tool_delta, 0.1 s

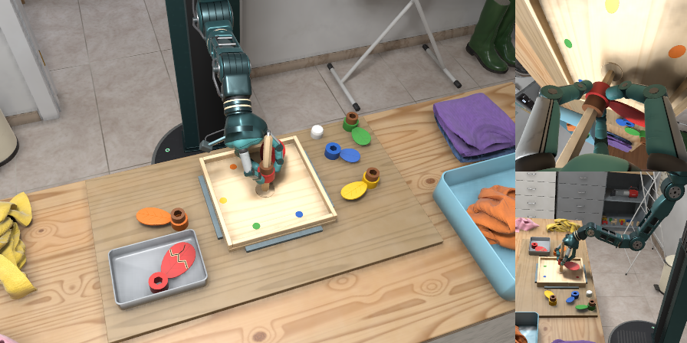R 34 867 684, 38 88 -28, 26 18 95, 31, tips 0 -24 152, 15 8 137, -26 15 155. Camera 966, 2 78 62, 100 -3 0

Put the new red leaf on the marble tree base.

R514505527500500500485t500503498i499499499m505497498
